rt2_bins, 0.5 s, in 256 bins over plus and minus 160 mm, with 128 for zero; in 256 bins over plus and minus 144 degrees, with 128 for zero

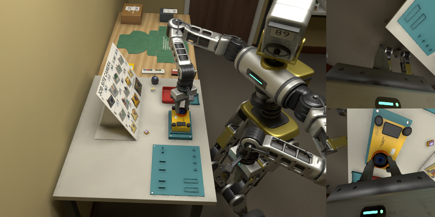R 339 -170 83, 0 0 -100, 100 5 0, 40. L 360 270 123, 0 0 -100, 0 -100 0, 0. Base. Camera 867 641 942, -35 -66 -67, -90 44 4

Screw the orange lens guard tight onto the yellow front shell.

0 128 128 135 128 128 160 164 128 128 128 128 128 128 255 128 128 128
